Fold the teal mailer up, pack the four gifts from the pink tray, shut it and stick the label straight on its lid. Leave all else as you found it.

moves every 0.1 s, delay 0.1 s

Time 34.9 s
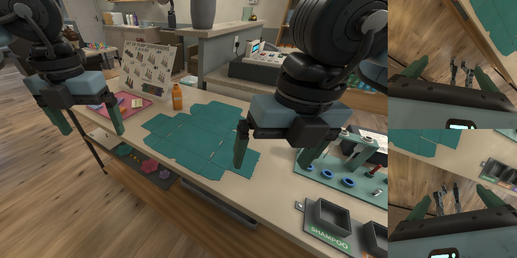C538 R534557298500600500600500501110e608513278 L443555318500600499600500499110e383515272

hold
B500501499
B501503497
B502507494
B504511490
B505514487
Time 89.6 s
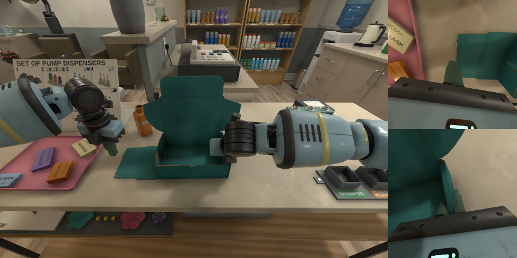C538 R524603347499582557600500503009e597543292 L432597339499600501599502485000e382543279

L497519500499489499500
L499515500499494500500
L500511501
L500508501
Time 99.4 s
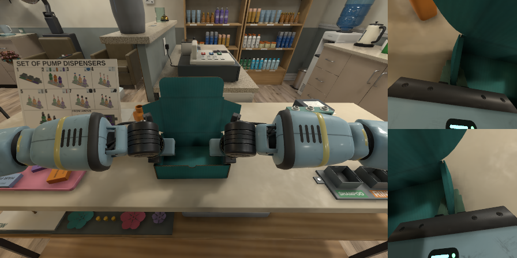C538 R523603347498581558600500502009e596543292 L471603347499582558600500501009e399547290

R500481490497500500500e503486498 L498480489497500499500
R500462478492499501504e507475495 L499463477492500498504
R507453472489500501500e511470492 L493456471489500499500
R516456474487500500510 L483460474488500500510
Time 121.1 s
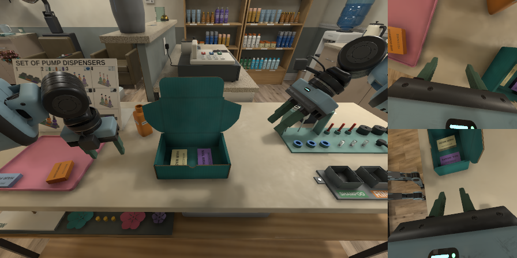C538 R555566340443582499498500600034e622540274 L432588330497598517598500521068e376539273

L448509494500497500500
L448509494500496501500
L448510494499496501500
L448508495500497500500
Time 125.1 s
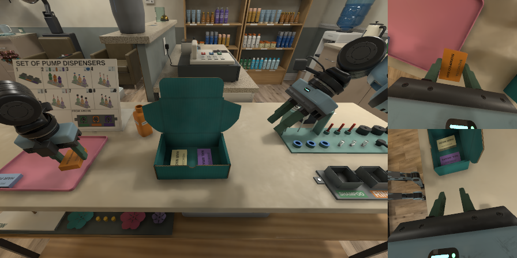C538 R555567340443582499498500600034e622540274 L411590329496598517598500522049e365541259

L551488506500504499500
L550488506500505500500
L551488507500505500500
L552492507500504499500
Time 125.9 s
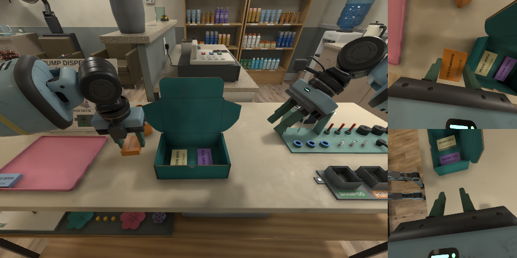C538 R555566340443582499498500600034e622540274 L456582335498599517600500509049e391535285

L551503506501504500500
L551503507501504499500e543498517
L548502506500503499500
L530501504500502500500
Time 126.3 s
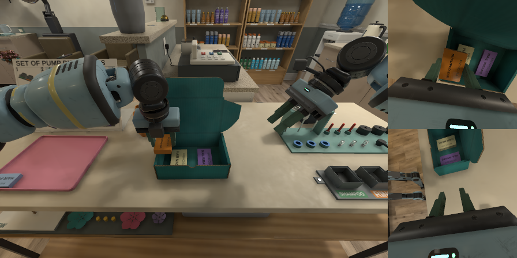C538 R555567340443582499498500600034e622540274 L479583338499599517600500504049e410535294

L510501501
hold
hold
L500514500
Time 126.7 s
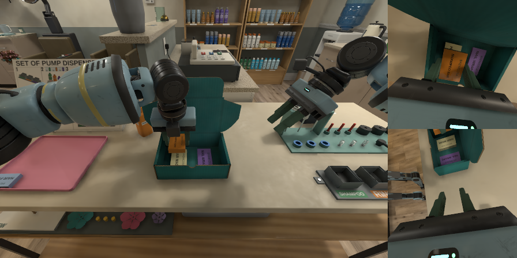C538 R555566340443582499498500600034e622540274 L487584338500599517600500502049e417535296

L501528501
L500533501
L500530500
L500525499e499510500
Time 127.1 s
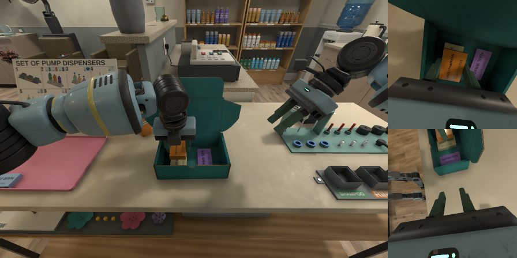C538 R555567340443582499498500600034e622540274 L487593339500599517600500502049e416540296

L500518500500500500513
L500508500
hold
hold
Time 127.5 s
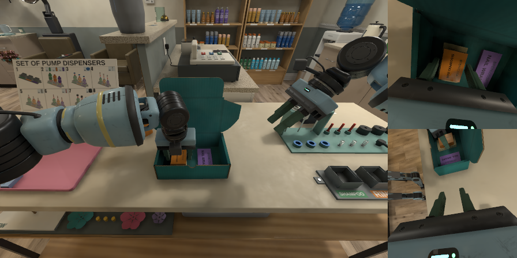C538 R555567340443582499498500600034e622540274 L487601339500599517600500502062e416544296

hold
hold
L500477500
L499455500500499500500
L490449498500495500500
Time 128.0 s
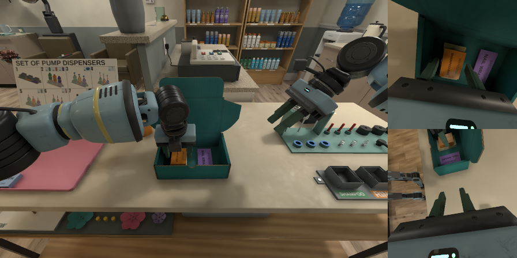C538 R555567340443582499498500600034e622540274 L487591339500598517600500502062e416539296

L478459496500490500500e485477494
L464477495500486500500e473484490
L452493493500483500500
L446502492500482500500
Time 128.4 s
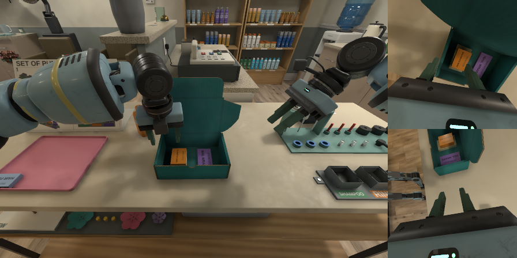C538 R555567340442582499498500600034e622540274 L475580337497598517598500518062e409533294

L446504492499482500495
L447504492499482500500e462501479
L447504492500481500496
L446505492500481500500
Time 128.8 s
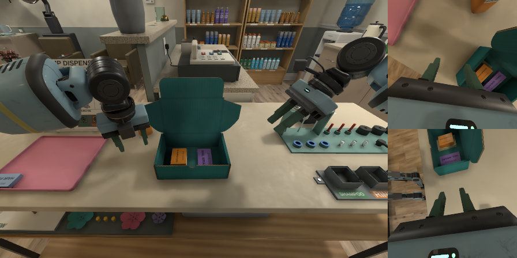C538 R555567340443582499498500600034e622540274 L451582333492599516589500545054e392534285

L447507492500482500496
L446508491499482500500
L447508491499482500496e472503472
L447508492500482500500
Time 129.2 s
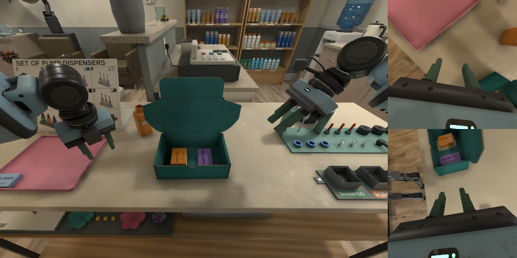C538 R555566340443582499498500600034e622540274 L428584330489599512573500568046e377537274

L447507493500482500496
L446508492500482501500
L447508492500482501496
L447507492500481500500
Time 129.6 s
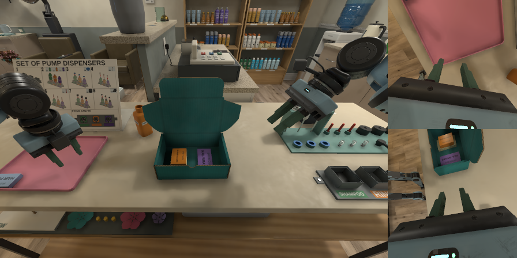C538 R555567340443582499498500600034e622540274 L402588326485598509549500587037e365540258

L447507492500482500495e486502475
L447507491500482500500e488501476
L447507491500482500500e490502479
L447508492500482500500e492503481
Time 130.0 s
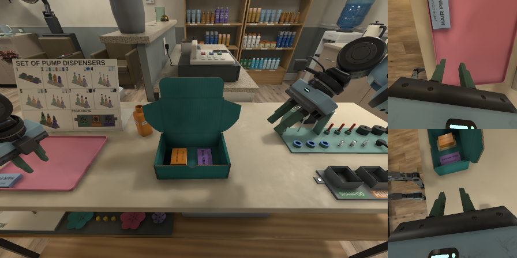C538 R555566340443582499498500600034e622540274 L381591323484599505526500596032e360541250

L447508492500482501500
L447507492500485501500
L451507492500489500497
L470504495500494500500
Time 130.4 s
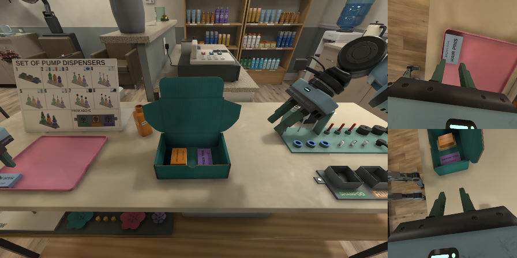C538 R555566340443582499498500600034e622540274 L358594319483599500502500600032e357542242

L490501498
hold
hold
hold
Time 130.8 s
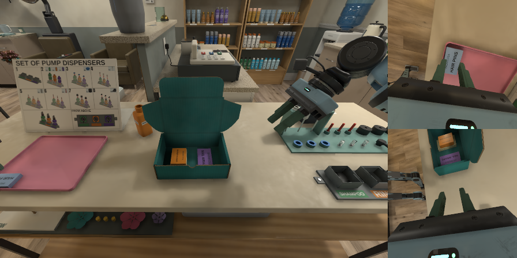C538 R555566340443582499498500600034e622540274 L353595318483599500499500600029e357543241

hold
L496510500500500500496
L492519499
L493518499500500500496
L498512501500500500496
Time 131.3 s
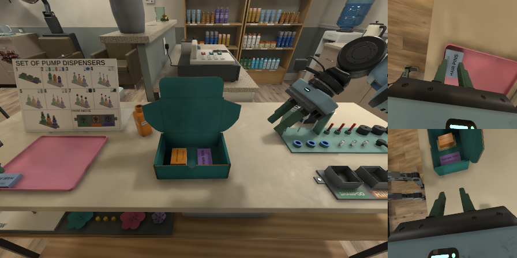C538 R555566340443582499498500600034e622540274 L351599318483599500499500600025e356544240

L502506508
L504504515500500500496
L504504518
L505503516500500500515
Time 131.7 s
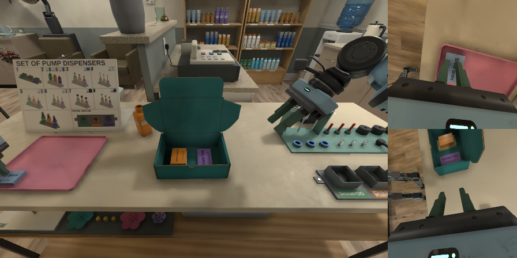C538 R555566340443582499498500600034e621540274 L352601321483599500499500600018e357545244

L505497509e503495508
L504489503500500500540
L505483500501500500540
L505483499501500500540
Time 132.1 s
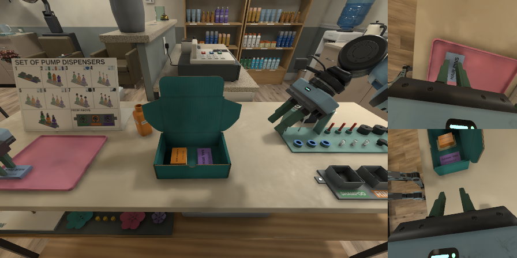C538 R555566339443582499498500600034e622540274 L354599325483599499499500600018e359542248

L503490499500499500537
hold
L500500500
hold
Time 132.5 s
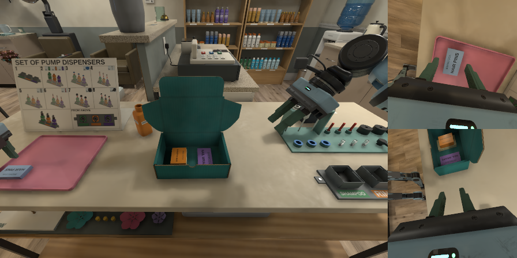C538 R555566339443582499498500600034e622540274 L355594325483599500498500600065e359541247

hold
hold
L500510501
L501519502
L501521502
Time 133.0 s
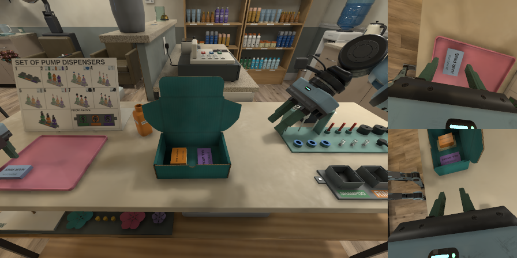C538 R555566339443582499498500600034e622540274 L355596325483599500498500600065e359542247

L500518501
L500511500
hold
hold
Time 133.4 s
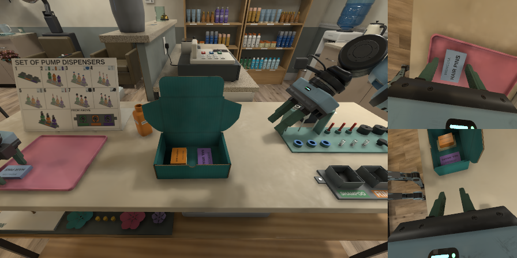C538 R555566339443582499498500600034e622540274 L355603325483599500498500600065e359544248

L500500500500500500496
hold
L500500500500500500496
hold
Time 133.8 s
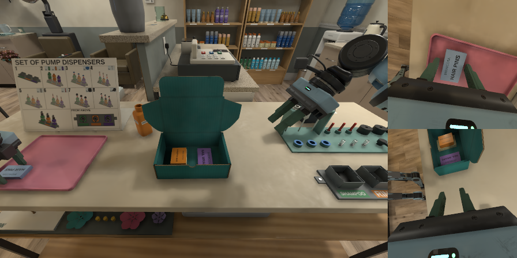C538 R555566339443582499498500600034e622540274 L355603326483599500498500600061e359544248

L500500499500500500496
hold
L500500500500500500496
hold
